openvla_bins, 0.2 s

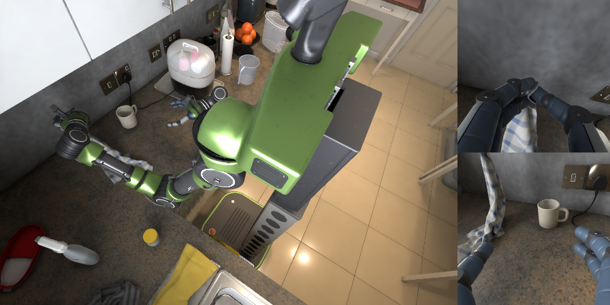R -264 -177 1067, -96 10 25, 5 -84 54, 105, tips 0 -62 145, 12 61 147, -12 61 146. L -626 -133 867, -79 -22 57, 49 -79 37, 0, tips 0 4 145, 12 -6 147, -12 -4 146. Base. Camera 1903, 9 -54 -84

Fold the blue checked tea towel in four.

128 128 128 128 128 128 214 128 128 128 128 128 128 128 128 128 128 128 128 128 128 128 0 128 128 128 128 128 128 128 128 128 101 128 128
